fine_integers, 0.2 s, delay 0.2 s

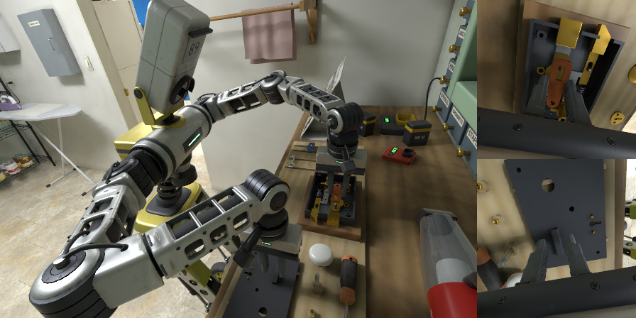R 400 -266 67, 0 0 -100, -100 8 0, 26. L 525 -18 91, 0 0 -100, -100 9 0, 23. Base. Camera 491 -573 539, -33 79 -52, 94 31 -14
40041,-26618,6667,21297,-23080,18,2576,52526,-1834,9064,-21215,23165,76,2315,0,0,0

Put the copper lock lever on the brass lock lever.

40027,-26617,6667,21297,-23084,10,2576,52519,-1824,8832,-21164,23203,65,0,-1,0,1
